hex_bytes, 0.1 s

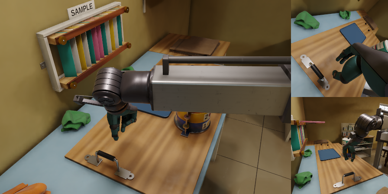R -96 495 509, -6 98 -18, 17 19 97, 30, tips 15 25 122, 24 70 123, 6 70 123, -8 31 79, -18 32 70. Base. Camera 640, -1 58 81, 100 2 0

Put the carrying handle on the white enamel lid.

86079D88580E8198DEAE4800800800800800800800800800800800800800800800800800800
